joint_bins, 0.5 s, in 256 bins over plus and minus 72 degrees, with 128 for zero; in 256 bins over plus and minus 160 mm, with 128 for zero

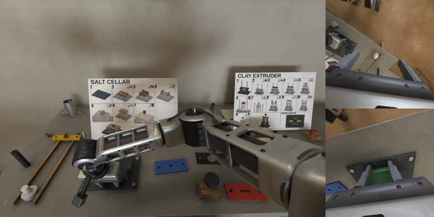R joints 68 4 -95 80 -118 82 -77, 425 40 25, 13 -5 -99, 38 92 0, 45. L joints 112 68 -98 114 -77 98 -134, 381 299 280, 0 0 -100, 0 100 0, 110. Torso joints 444. Base. Head -24 36. Camera 120 -35 533, 74 -33 -58, -40 -92 0

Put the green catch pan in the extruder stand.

134 131 135 138 132 138 132 112 128 128 128 128 128 128 128 255 127 128 128 128 128 128
